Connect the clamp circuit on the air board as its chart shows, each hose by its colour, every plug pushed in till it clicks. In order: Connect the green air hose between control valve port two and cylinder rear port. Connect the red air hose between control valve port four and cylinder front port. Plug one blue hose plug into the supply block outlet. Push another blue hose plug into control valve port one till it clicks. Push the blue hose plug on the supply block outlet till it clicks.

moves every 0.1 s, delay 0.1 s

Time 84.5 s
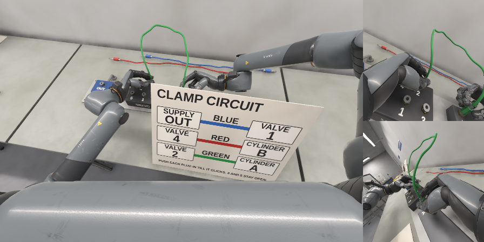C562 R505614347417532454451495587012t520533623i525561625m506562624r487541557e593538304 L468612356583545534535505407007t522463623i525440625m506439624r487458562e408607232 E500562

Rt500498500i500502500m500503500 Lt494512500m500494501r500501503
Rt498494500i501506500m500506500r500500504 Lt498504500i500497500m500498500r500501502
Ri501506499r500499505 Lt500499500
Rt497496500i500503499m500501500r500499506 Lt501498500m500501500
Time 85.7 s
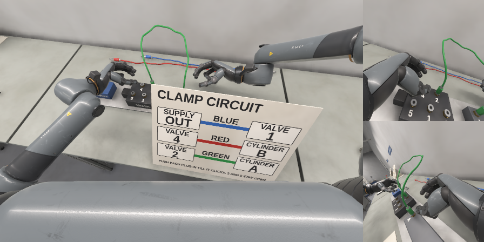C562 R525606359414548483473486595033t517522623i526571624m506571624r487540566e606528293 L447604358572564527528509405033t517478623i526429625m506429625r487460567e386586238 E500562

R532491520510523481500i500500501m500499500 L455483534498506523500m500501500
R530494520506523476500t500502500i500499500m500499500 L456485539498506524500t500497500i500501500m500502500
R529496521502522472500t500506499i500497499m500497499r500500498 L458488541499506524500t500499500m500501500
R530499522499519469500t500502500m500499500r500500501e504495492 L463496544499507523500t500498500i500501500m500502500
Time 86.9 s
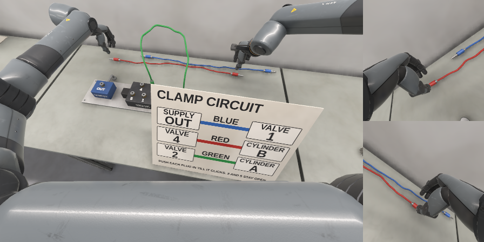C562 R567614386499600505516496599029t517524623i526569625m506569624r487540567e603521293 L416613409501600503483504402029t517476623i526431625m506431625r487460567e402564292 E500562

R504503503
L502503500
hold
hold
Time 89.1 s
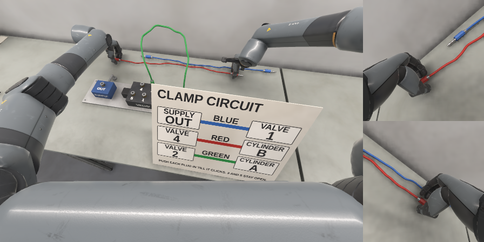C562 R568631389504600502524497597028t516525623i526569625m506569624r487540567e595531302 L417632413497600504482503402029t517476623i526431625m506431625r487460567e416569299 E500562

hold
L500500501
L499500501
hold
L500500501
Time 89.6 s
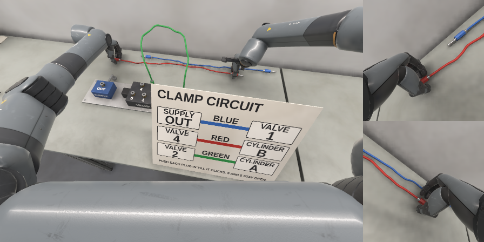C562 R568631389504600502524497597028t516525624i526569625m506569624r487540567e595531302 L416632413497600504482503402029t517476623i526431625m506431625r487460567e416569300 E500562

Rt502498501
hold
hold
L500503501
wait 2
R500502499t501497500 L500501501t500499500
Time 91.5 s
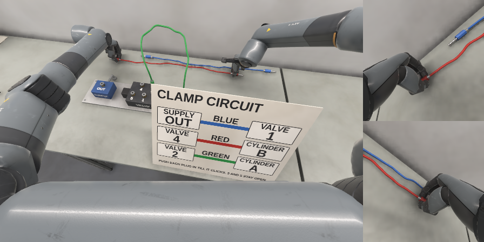C562 R568631388504600502524497597009t517537622i525563624m506563623r487540559e595530302 L416632413497600504482503402009t517464621i525438624m506439623r487459559e417569300 E500562

Lm500512495
R500499500500500501500i499486495r500501499 L500499500r500499499
R500490498498499505500 L501490498499499495500
R499479496498498511500r500501499 L501477496498498489500r500499499
R497469494502498516500 L502467493498498484500
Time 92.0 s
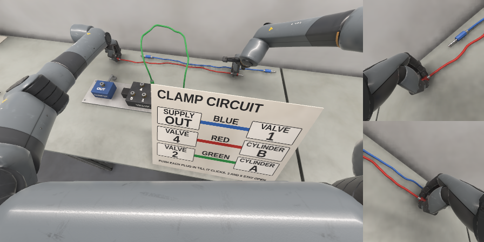C562 R568628387499600500523500597009t517536622i525562624m506562623r487541557e599529298 L417630412502600503483503402009t517464622i525438624m506439624r487458557e414568298 E500562

R495466491505500519500 L505462490499499481500
R493469490508503522500 L506466488499499478500
R491475489511504525500e524496473 L508472488498498477500e483496490
R490480489513503527500e521500475 L509477488497497477500
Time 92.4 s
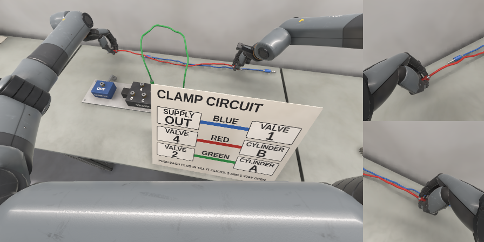C562 R565615384470595510525498597009t517536622i525562624m506562623r487542556e611526287 L420614408531595501486506401009t517464622i525438624m506439624r486458557e406566295 E500562

R490484490514502528500e518505478 L510479488497497477500
R491487491512500524500e506496490 L509484488497497481500
R492490491508498519500 L509487490498496485500
R491491493506497517500 L507489492498496486500
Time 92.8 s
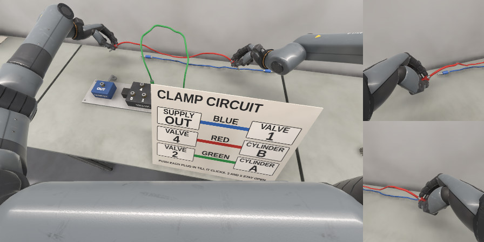C562 R560607381439574527529489595009t517536622i525562624m506562623r487542556e614524282 L425605403558582500493505400009t517464622i525438624m506439623r486458557e400568289 E500562

R491491493504495517500 L508489491497496484500
R491488492502492519500 L511486487497494481500
R490484492499489521500 L514484484497492479500
R489484490494488521500e494498507 L514484481497491478500
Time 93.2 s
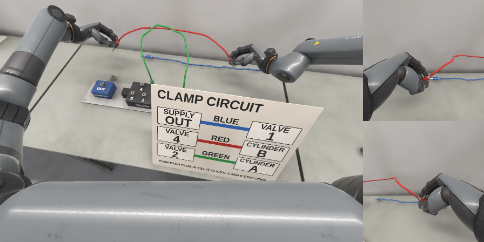C562 R556602378421556526524490597009t517536622i525562624m506562623r487542556e613523282 L429600399574567502501502400009t517464622i525438624m506439623r486458557e397571284 E500562

R488484489491487520500e495500506 L514485478497490477500
R488485486489486519500e495501507 L516486475497490477500
R487485482490485519500e497503505 L518488470498489478500
R487486477491486518500e500507503 L519491464499488478500
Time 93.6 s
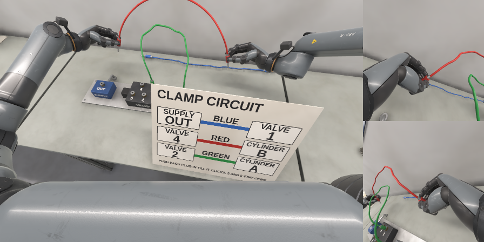C562 R549594371404527500502508600009t517536622i525562624m506562623r487542556e611523286 L437591389592536514518493402009t517464622i525438624m506439623r486458557e389578265 E500562

R485490470493485518500 L520496459500489480500
R484495462496485517500 L520501457503491484500
R485504458499487514500 L522509458505495489500e498511460
R487514459502489510500 L523517462507499495500
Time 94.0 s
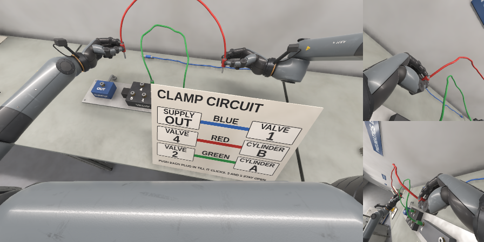C562 R543589359402503479479514597009t517536622i525562624m506562623r487542556e611526286 L444589374595512529530488405009t517464622i525438624m506440623r486458557e383579249 E500562

R490522467505492505500 L521525471507503500500
R495528477509496501500 L518530479507506503500
R498527486511499498500 L514526487508507502500
R498522491511500498500 L511522491508507500500
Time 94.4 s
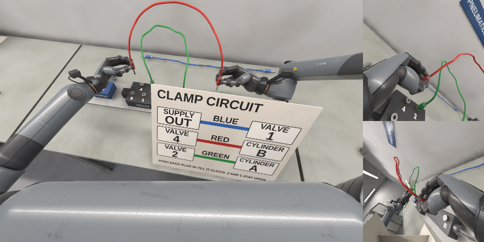C562 R539600343406499467467502594009t517536622i525562624m506562623r487542556e612536287 L453600360596507526526499403009t517464622i525438624m506440623r486458557e394595236 E500562

R499512495508500499500 L507513495506505499500
R500505498504500500500
L500500500501501500500
hold
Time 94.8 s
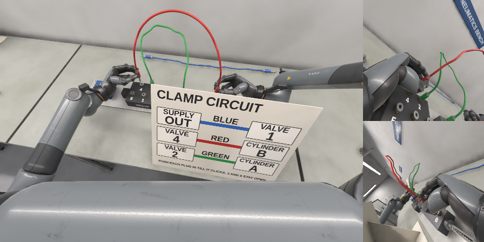C562 R538605341406503467467493594009t517536622i525562624m506562623r487542556e612539288 L455605358598504521521506402009t517464622i525438624m506440623r486458557e401602235 E500562

Rt504522491i499486495r500501500
hold
hold
hold
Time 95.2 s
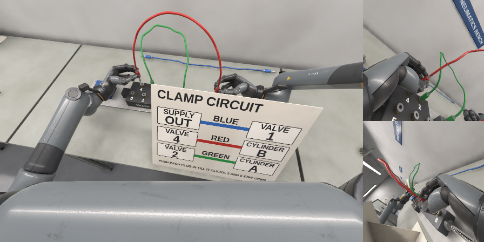C562 R538605341406503467467493594009t518536622i525562624m506562623r486543556e612539288 L455605358598504521520506402009t517464622i525438624m506440623r486458557e401602235 E500562

R500499499 L500500499
Rt503515494i499489496m500494497
Rt503514495i499490497m500494498
hold
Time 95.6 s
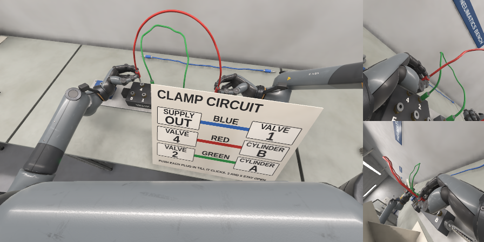C562 R538605341406503467467493594009t518536622i525562624m506561623r486543556e612539288 L456605357598504521520506402009t517464622i525438624m506440623r486458557e401602235 E500562

Rt502514495m500495498
Rt502516494i499487496m500493497
hold
hold
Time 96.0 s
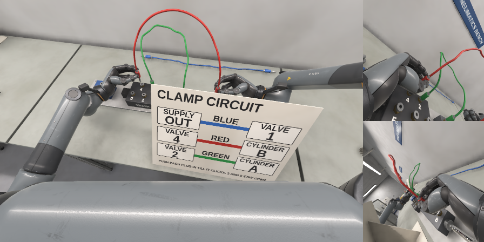C562 R538605341406503467467493594009t518536622i525562624m506561623r486543556e612539288 L456605357598504521520506402009t517464622i525438624m506440623r486458557e401602235 E500562

R501504501502500501500 L501504500499500499500
R501508502504500502500 L501507500498500498500
R501508502503500502500 L501507501
R501507501 L501506500
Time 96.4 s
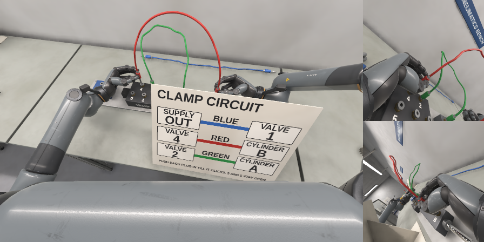C562 R539607341406503467467490594009t518536622i525562625m506561623r486543556e611541289 L456606358598503521520504402009t517464622i525438624m506440623r486458557e402602235 E500562

R500506500 L500506499
R500506500 L499507499
R500505500 L500506500
R500505500 L501505500
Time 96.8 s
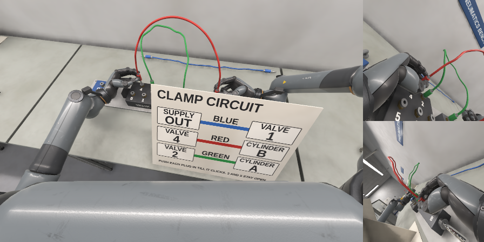C562 R539610342405502467467489594009t518536622i525562625m506561623r486543556e610544290 L456609358598503521521504402009t517464622i525439624m506439624r486458557e404604235 E500562

Rt501517494i499488496m500494498 L500503500
hold
R500500499
hold
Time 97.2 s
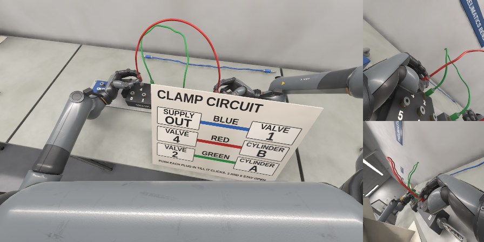C562 R539611342405502467467489594009t518536622i525562625m506561623r486543556e610545290 L456611358598503521520504402009t517464622i525439624m506440624r486458557e405604235 E500562

hold
hold
R500501500501500499500 L500500500499500501500
R500504500502500497500 L500503500499500505500
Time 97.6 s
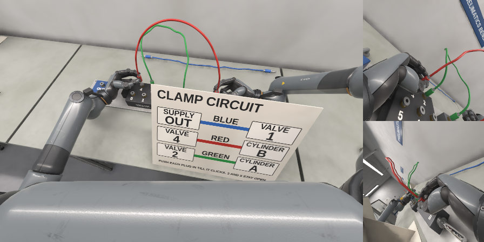C562 R539611342405503467467489594009t518536622i525562625m506561623r486543556e610545290 L456611358598503521521504402009t517464622i525439624m506440624r486458557e405604235 E500562

R500508501502500494500 L500507501499500508500
R500511501502500494500t501520493i499486495m500492497 L500509501498500509500
R499509502501500495500t501516494i499489496m500494497 L500510501498500508500t502483494i499510497m500509496
R500504501t500505498i500496499m500498499 L499503501t501494498i500503499m500503499
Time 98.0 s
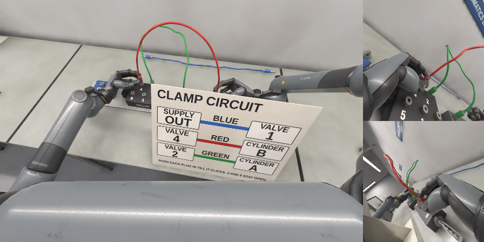C562 R539613342406510468467488593009t519536623i525562625m506560624r486543556e610544291 L456613358597514520520504402009t518464622i525438624m506440624r486458557e399600237 E500562

R501500500t499499500i500501500m500501500 L499499499499500502500t499501500i500499500m500499500e490492500
R500498500500500499500t499499500i500501500m500502500 L500497499t499501500i500499500m500498500e491493500
R500496499501500499500t499498500i500502500m500503500e501493500 L500496499499500501500t500502500i500499500m500498500
R499493498502500495500t499498500i500502500m500503500e501485498 L501494499499500504500i500498500m500498500e498496500
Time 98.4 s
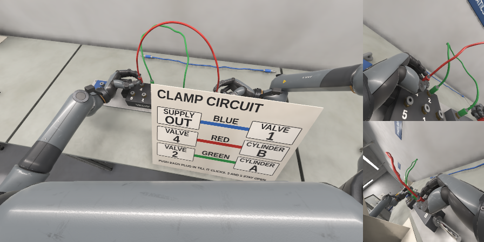C562 R539613342406512468466489594012t519534623i525564625m506561624r486543556e610542289 L456612358596517520520504402012t517466622i525437624m506438624r486458557e397598236 E500562

R498492498504500490500 L501491500499500508500e478476508
R498491499504500488500t500497500r500499503 L501490500498500510500t500502500i500499500m500499500r500501502e468465512
R498490500504500488500t499497501m500501501r500499505 L501490500498500510500r500501503e478472509
R499494500503500492500r500499505 L502494500499500506500t499503501m500499500r500501505e491487504
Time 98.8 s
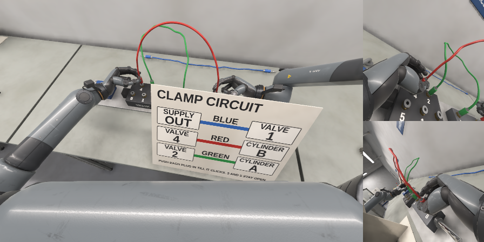C562 R538610342409527469465489593017t518531623i525566625m506564624r487542558e612532287 L456609358593530520519504402016t518468622i525435624m506436624r487458558e387586240 E500562

R500498499t499498501r500499505 Lt499503501r500501505
Rr500499505 L501500500r500501505
Rt500504500i500497500m500497500r500499504 Lt500500501i500502500m500501501r500501505
Rt500507500i499494500m500495500r500499503 Lt500497500i500504500m500504500
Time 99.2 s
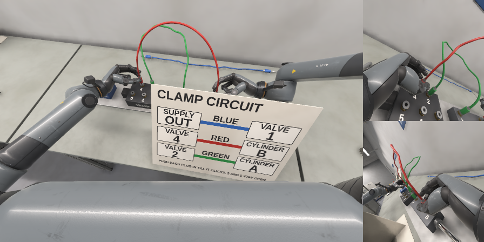C562 R538609341410532470465489593020t517529624i525566625m506565624r487541564e612531286 L457608358592533520519504402019t517471623i525435624m506435624r487459563e386586240 E500562

Rm500495500 Lt500496500i500504500m500504500
Rt500506500i499494500m500501500 Lt500496500i500504500m500505500
Rt500506500i499494500m500501500 Lt500496500i500504500m500499500
Rt500501500i499494500 Lt500497500i500504500
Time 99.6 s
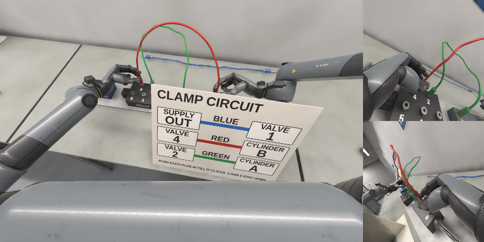C562 R538609341410532470465489593009t517535624i525560625m506562625r487540567e612531286 L457608358592533520519504402012t517468623i525439624m506439625r487460566e387586240 E500562

R500500500t500500499i499493499 Lt500496500i500505500
Rt500502499 Lt500496500i500505500
Rt501515496i499492497m500494498r500500499 Lt500496500i499506500
Rt502526490i499487494m500489495r500500497 Lt500501500i499507500
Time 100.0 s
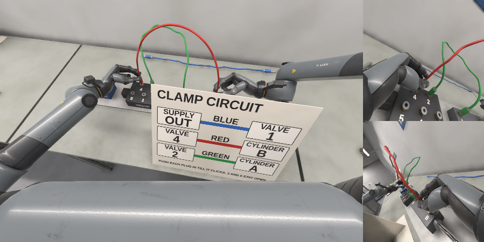C562 R538609342410532470465489593007t517535624i524556626m506563625r487540567e612531286 L457608358592533520519504402007t517464624i524444625m506437624r487460567e387586240 E500562

R500501499t504533485i499483492m500487494 Lt500498499i500505499
R500503500r500500497 L501504500t501487496i499508496m500506498r500500499
R500507501r500500497 L501508500t503476491i499513494m500511496r500500497
R500512502r500500497 L501513501t504470486i499518492m500513494
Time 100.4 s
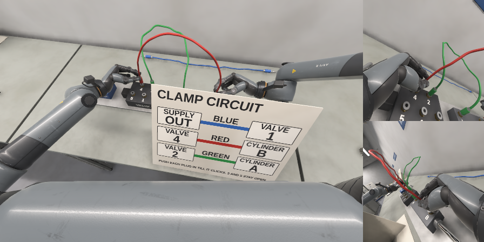C562 R538609342410532470465489593003t517539624i524556625m506560624r487540564e612531287 L456608358592533520520504402005t517463623i524445626m506438624r487460566e387586240 E500562

R500518502r500500497 L500519502t503475489i499517493m500509496r500500497
R500523502r500500497 L500524503t503478491i499516494m500508497r500500497
R499522503 L501526503t503477490m500508496r500500497
R499523502r500501498 L501525502t503475489i499517493m500509496r500500497
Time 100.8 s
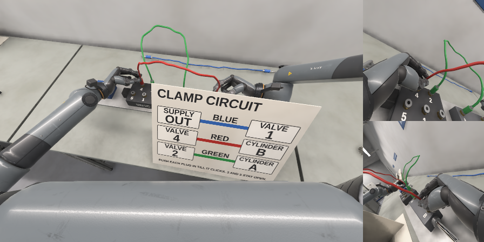C562 R538612343410531470465488593003t518539624i524556625m506560623r487540559e611535290 L456612360593531520520506402002t517461623i524443626m506441623r487460562e388587243 E500562

R499526503 L501528503i499518493r500499497
R499526503 L501528503t502474488m500510495
Rr500501499 Lt500474488i498521492m500511495r500499498
L502523504t498474487i498522491
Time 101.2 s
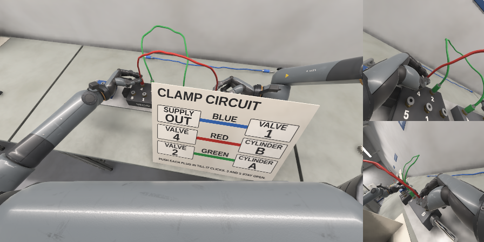C562 R538614344410530470465486593003t525541623i525560626m506560623r487541558e610538292 L456614360593531521520507402002t524459623i525441627m506440624r487459558e389589244 E500562

R498520503
Rr500501499 Lr500499499
hold
hold
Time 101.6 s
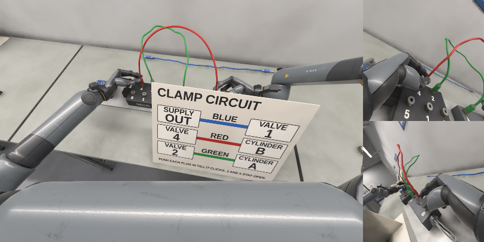C562 R538614345410530470465486593002t525541623i525560626m506560623r487542557e610538293 L456614361593531521520507402002t524459622i525440627m506440624r487458557e389589244 E500562

hold
hold
hold
hold
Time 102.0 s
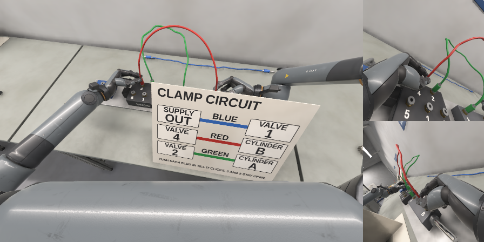C562 R538614344410530470465486593002t525541623i525560626m506560623r486543556e610538292 L456614361593531521520507402002t525459622i525440627m506440624r487458557e389589244 E500562

hold
hold
hold
hold
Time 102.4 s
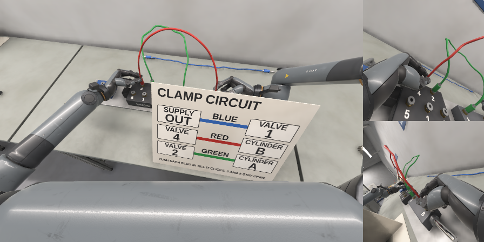C562 R538614344410530470465486593002t525541623i525560626m506560623r486543556e610538292 L456614361593531521520507402002t525459622i525440627m506440624r487458557e389589244 E500562

hold
hold
hold
hold
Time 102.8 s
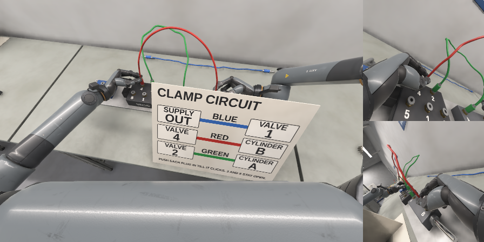C562 R538614344410530470465486593002t525541623i525560626m506560623r486543556e610538292 L456614360593531521520507402002t525459622i525440627m506440624r487458557e389589244 E500562

hold
hold
hold
R499510501t498528487i498481493 L501511502t499475488i498520492
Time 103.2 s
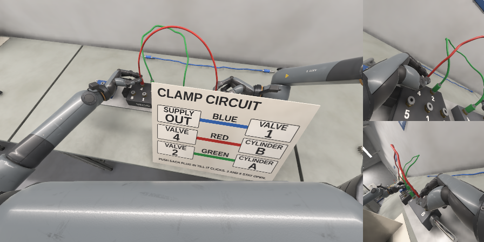C562 R538614344410530470465486593002t525541623i525560626m506560623r486543556e610538292 L456614360593531521520507402002t525459622i525440627m506440624r487458557e389589244 E500562

R499502500t497523490i499483493m500491496r500500501 L500502500t498479491i498519493m500510496r500500501
R499501500t496505497i500494497m500498499r500499505 L501501500t496497498i500505498m500502499r500501505
Rt494489500i501507500m500506501r500496507 L501501500t494511501i501494499m500495500r500500507
Rt493486500i501509500m500507501r500498507 Lt493514501i501492499m500493501r500501505
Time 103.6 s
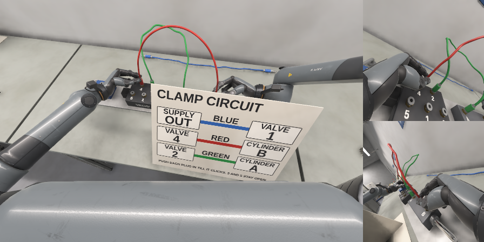C562 R539613342410532470465489593004t524540623i525560626m506560623r487542558e612534288 L456613358592532520519504402003t523460623i525440627m506440624r487458558e387586240 E500562

Rt492485501i501507499m500507501r500500506 Lt493515501i501489499m500493501r500501505
Rt495491501i500502499m500503501 Lt496509501i500496499m500497501
Rt499498500r500500502 Lt499502500i500500499
Rt500501500m500499500 Lt501499500r500500501
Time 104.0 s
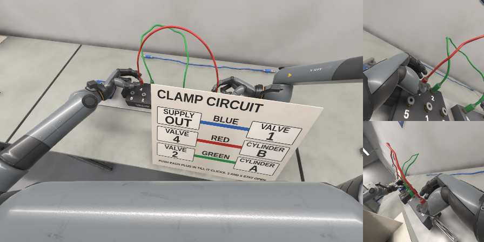C562 R538614341410532470465489593026t516525624i525567625m506568625r487541567e611534288 L456613357592533519519504402027t516475624i526431625m506433625r487460566e387586240 E500562

R501500500t501499500i500502500m500502500 L499500499t501501500i500499500m500498500
R508496503500500499500 L492497499500500501500
R517492506501502498500i500502500 L484492499500500502500i500498500m500498499
R531487512505510496500t500496500i500504500m500504500 L473485504498501506500t500504500i500496500m500495500e486477502
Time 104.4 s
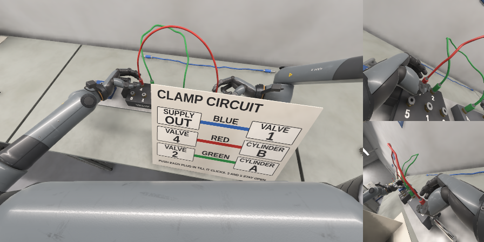C562 R540613342410533470465489593028t517524624i525569625m506569625r487540567e612534287 L455613357592533519519504402027t517475624i525431625m506431625r487460567e386585240 E500562

R543483517510517493500t500498500i500502500m500502500 L465480511495502512500t500502500i500498500m500498500e483468510
R546484520513522490500t500494500i501507500m500506500 L469480519495502516500t500507500i501494500m500494500e487469519
R544489521513525486500t500498500i500502500m500501500 L476483525495502518500t500502500i500498500m500499500
R539493522510526483500t500494500i501506500m500506500 L483487530496503520500t500506500i501494500m500494500
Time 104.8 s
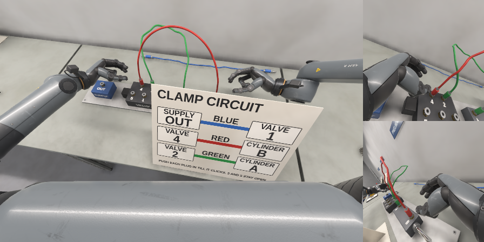C562 R559606351412547501490478597037t517520624i526574625m506574625r487540567e621527271 L440605363585551514516501401037t517480624i526426625m506426625r487459567e380571247 E500562

R536496523507526480500t500498500i500501500m500501500 L487491534498504523500t500501500i500499500m500498500
R534498524503523478500t500493500i501506500m500507500 L491496535500505525500t500507500i501494500m500493500
R533499524498520477500t500498500i500501500m500501500 L495500535502505526500t500502500i500499500m500499500
R531502521494516479500t500494500i501506500m500506500 L500504533504506524500t500506500i501494500m500494500
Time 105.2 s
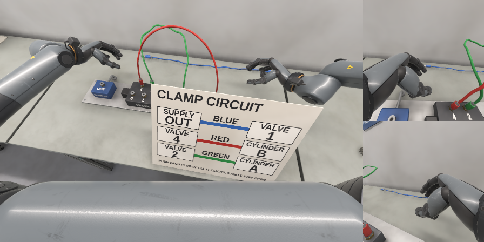C562 R577605363437570534517469594047t517515624i526579625m506579625r487540567e625525260 L435603378562578508508503400047t516485624i526422625m506421625r487459567e383567264 E500562

R528505519491512481500t500491500i501509500m500508500 L504508529504508521500t500509500i501491500m500492500
R528506520489510481500t500498500i500502500m500502500e499504507 L507512528504509520500t500502500i500498500m500498500
R533511522486510479500t500496500i500504500m500504500e495503518 L511519531505512523500t500504500i500496500m500496500
R538516524482510477500t500497500m500503500e490503529 L515525534505515525500t500503500i500497500m500497500
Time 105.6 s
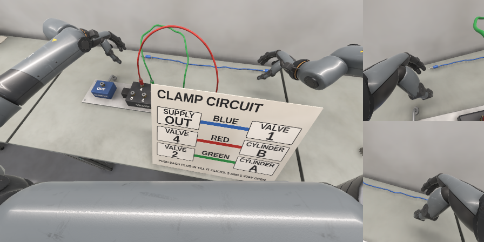C562 R590608371467589530526478594058t517509624i527584625m506584625r487540567e624526264 L436607391535594506493509401058t516491624i527416625m506416625r487459567e392568279 E500562

R537517526482509478500t500491500i501509500m500509500e486504536 L517527534503516523500t500509500i501491500m500491500
R532518524485507481500t500487500i501512500m500513500 L517526530502515520500t500513500i501488500m500487500
R526515520488505485500i501510500 L514521524500512516500i501490500
R518511514491503490500m500506499 L510515517499508511500
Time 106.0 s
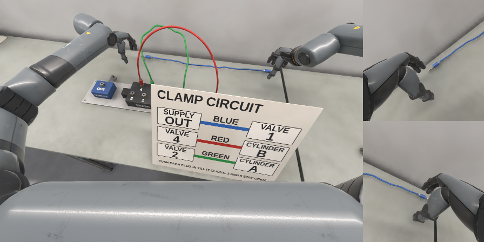C562 R606616380497600508533493594081t517498624i528596625m506596625r487540567e617528278 L441619404504600505467506406081t516502624i528404625m506404625r487459567e407567294 E500562

R509505507 L506507509
R503501502499501498500 L502502502500501501500
hold
hold
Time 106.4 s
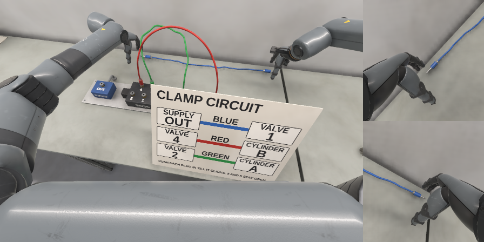C562 R610618382503600501535498594087t517495624i528598625m506599624r487540567e615530281 L443622408497600503462502407087t516505624i528401625m506401625r487459567e412567298 E500562

R500507504 L512507501
R500515508501499499500 L524513504
R500520510 L529516505501499500500
R501521509 L527516505
